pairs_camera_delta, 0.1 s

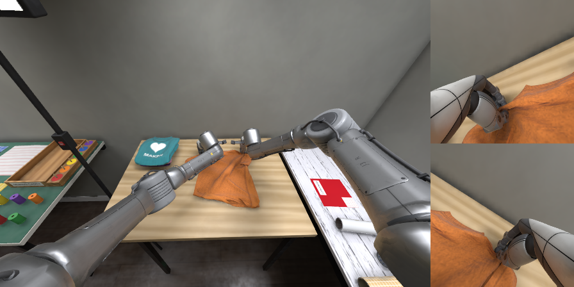R 168 52 943, 1 75 66, 11 -66 74, 0, tips 19 52 131, 26 60 136, 6 55 134, -11 53 132. L -58 67 943, 0 75 66, 36 61 -70, 4, tips 18 -44 130, 24 -62 133, 6 -66 134, -11 -66 131. Base. Camera 676, 0 -76 -65

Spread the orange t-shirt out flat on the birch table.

R: position x=+0 y=+0 z=+0 rotation rx=+0.0 ry=+0.0 rz=+0.0 grip=+1 thumb thumb_x=+1 thumb_y=+12 thumb_z=-6 index index_x=-4 index_y=-15 index_z=-6 middle middle_x=+0 middle_y=-2 middle_z=-2 ring ring_x=+0 ring_y=+0 ring_z=+0 | L: position x=+1 y=+3 z=-2 rotation rx=+0.1 ry=+0.0 rz=+0.0 grip=-4 thumb thumb_x=+0 thumb_y=-9 thumb_z=-3 index index_x=+0 index_y=+5 index_z=-2 middle middle_x=+0 middle_y=+4 middle_z=-1 ring ring_x=+0 ring_y=+2 ring_z=+0 | base forward=+0 left=+0 turn_left=+0.0
